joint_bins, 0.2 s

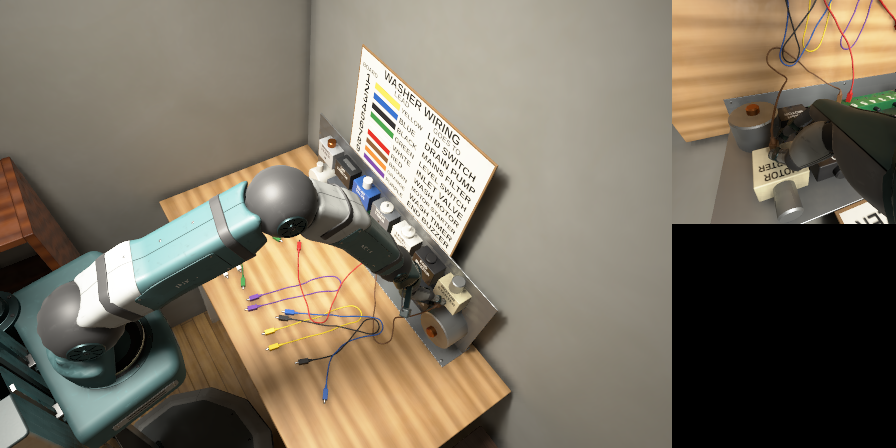R joints 21 57 90 0 -137, 668 -273 188, 60 -68 -43, 5 57 -82, 0, tips 18 36 124, 22 57 126, 7 45 63. Torso joints 860. Base. Camera 110 -425 1134, 44 40 -80, 73 -68 7

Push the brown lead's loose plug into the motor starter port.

128 128 129 128 128 3 128 116 132 127 141 133 128 128 128 128 128 128 128
